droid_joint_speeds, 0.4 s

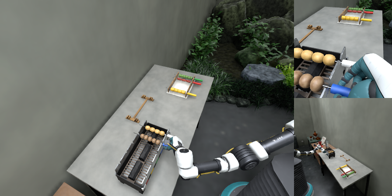R joints 62 -10 40 -56 -94 135, 684 -281 143, 52 -31 -79, -51 -86 0, 5, tips 15 31 124, 16 59 126, 7 44 69, -10 40 61, -21 37 56. Torso joints 293. Base. Camera 775 224 1030, 0 -72 -69, -100 6 -6

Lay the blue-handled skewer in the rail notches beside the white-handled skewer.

[0.00, 0.00, 0.01, 0.00, 0.00, 0.00, 0.83, 0.000, -0.033, 0.004, -0.003, 0.037, 0.003, 0.000, 0.000, 0.000, 0.000, 0.000, 0.000, -0.001, 0.004, -0.003, 0.000, 0.000, 0.000, 0.000]
